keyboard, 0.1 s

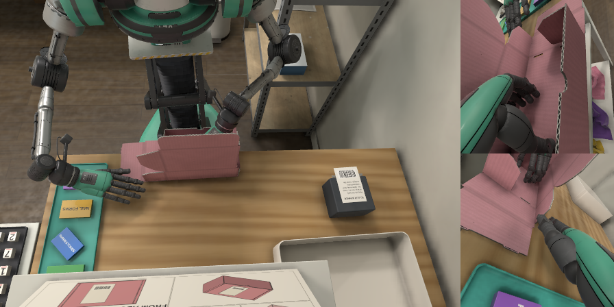R -324 917 305, 19 98 -1, 98 -19 -8, 30, tips 55 104 75, 27 144 96, 5 154 102, -18 145 97, -40 121 88. L -23 899 420, 7 99 -12, 79 2 61, 70, tips 15 -2 124, 21 -89 125, 4 -86 125, -12 -86 121, -28 -88 110. Base. Camera 1696, 5 90 43, 100 -5 0

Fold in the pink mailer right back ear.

R> d9 f2 w8 q2 l1 x1 index 0 -1 0 middle 0 0 -1 L> x18 thumb 0 -1 0 index 0 2 0
